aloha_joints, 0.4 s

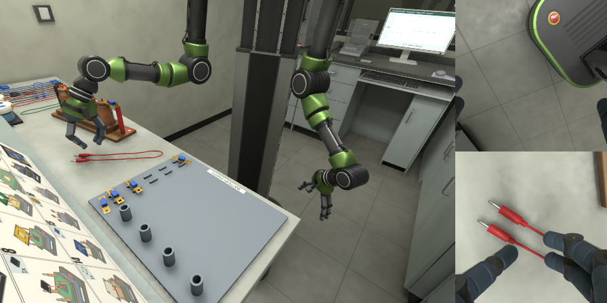R joints 32 -3 105 10 -64 165, 454 -435 912, 0 0 -100, -95 32 1, 25, tips 0 -22 146, 12 20 147, -12 20 147. L joints 46 -12 69 -1 -106 0, 166 315 674, -11 -10 -99, -69 -71 15, 126, tips 0 75 145, 12 -74 147, -12 -74 147. Torso joints 733. Base. Camera 912 194 1337, -79 -26 -56, -35 93 6
[0.806, -0.202, 1.207, -0.018, -1.850, -0.007, 1.00, 0.000, 0.075, 0.145, 0.012, -0.074, 0.147, -0.012, -0.074, 0.147, 0.560, -0.047, 1.839, 0.170, -1.118, 2.884, 0.20, 0.000, -0.022, 0.146, 0.012, 0.020, 0.147, -0.012, 0.020, 0.147, 0.733, 0.000, 0.000, 0.000]

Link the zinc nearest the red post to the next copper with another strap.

[0.812, -0.191, 1.191, -0.021, -1.848, -0.012, 1.00, 0.000, 0.075, 0.145, 0.012, -0.074, 0.147, -0.012, -0.074, 0.147, 0.549, -0.050, 1.845, 0.159, -1.118, 2.895, 0.20, 0.000, -0.022, 0.146, 0.012, 0.021, 0.147, -0.012, 0.020, 0.147, 0.733, 0.007, 0.018, 0.002]
